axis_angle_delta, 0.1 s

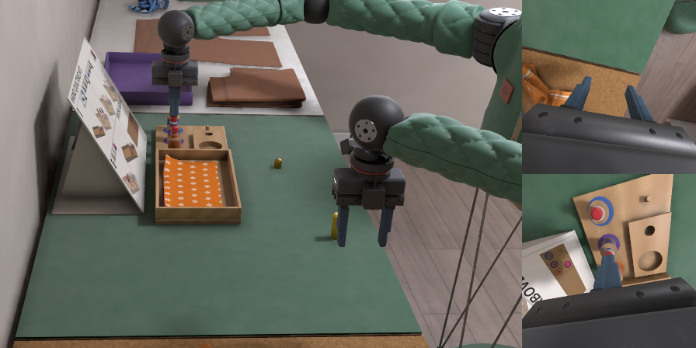R 856 -385 97, 0 0 -100, -99 12 0, 0. L 649 429 181, 0 0 -100, -99 11 0, 59. Camera 1134 1622 891, -22 -88 -43, -97 22 6

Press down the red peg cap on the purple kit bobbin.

right position: 0.0 0.0 -0.1
left position: 0.0 0.0 0.0
